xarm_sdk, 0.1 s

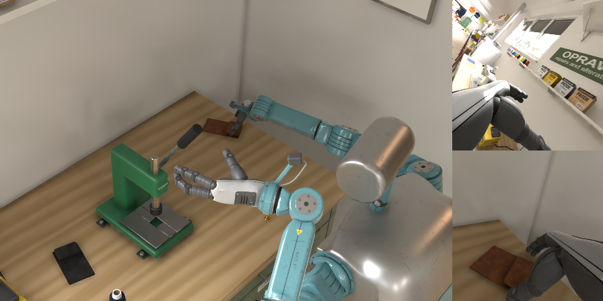R 788 -311 36, 41 21 -89, 46 -89 0, 81, tips 15 -1 124, 21 95 126, 4 95 125. L 321 377 600, 98 -21 -2, -21 -98 -6, 96, tips 15 12 123, 21 -106 124, 4 -106 125. Camera -358 1148 1541, 47 -58 -66, -75 -66 5
right.set_servo_cartesian([788.0, -310.6, 36.2, 179.9, -27.5, 27.4])
right.set_gripper_position(716)
right.move_thumb(15.4, -1.0, 124.4)
right.move_index(21.0, 95.0, 125.5)
right.move_middle(4.2, 94.6, 125.3)
left.set_servo_cartesian([321.2, 376.6, 600.2, -110.3, -86.1, -81.7])
left.set_gripper_position(850)
left.move_thumb(15.1, 11.9, 123.1)
left.move_index(21.2, -105.6, 124.3)
left.move_middle(4.1, -106.1, 125.3)

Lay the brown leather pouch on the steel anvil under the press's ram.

right.set_servo_cartesian([789.7, -309.5, 19.9, 179.9, -27.5, 26.9])
right.set_gripper_position(581)
right.move_thumb(15.3, 6.8, 125.1)
right.move_index(21.1, 90.6, 126.3)
right.move_middle(4.2, 91.3, 125.3)
left.set_servo_cartesian([321.1, 376.7, 600.3, -110.1, -86.1, -81.9])
